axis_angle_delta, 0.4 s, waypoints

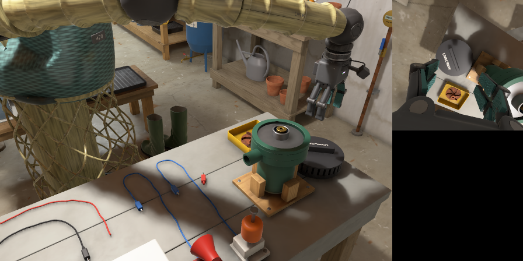R 910 101 211, 0 0 -100, -33 -94 0, 86. Camera 955 -754 688, -39 72 -57, 89 46 -3

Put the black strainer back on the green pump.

position: 0.6 1.1 -7.9; rotation: 0.00 -0.01 1.00 32.2; gripper: 8.6
